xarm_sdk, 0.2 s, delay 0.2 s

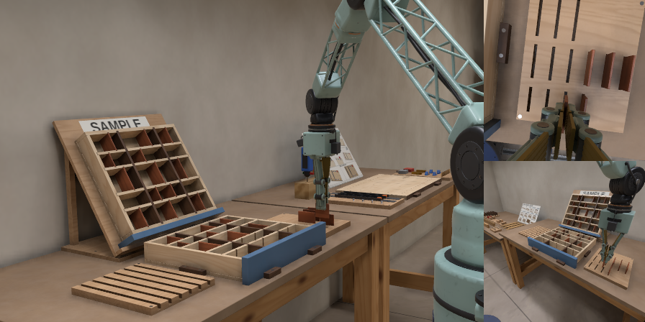R 695 -575 101, 0 -1 -100, 2 -100 1, 3. Camera -177 1108 477, 58 -81 -12, -82 -58 -2
arm.set_servo_cartesian([695.0, -574.7, 101.1, 179.7, -0.2, 1.2])
arm.set_gripper_position(16)

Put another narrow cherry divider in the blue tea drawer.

arm.set_servo_cartesian([699.0, -535.0, 127.4, 179.9, 0.1, 1.2])
arm.set_gripper_position(0)
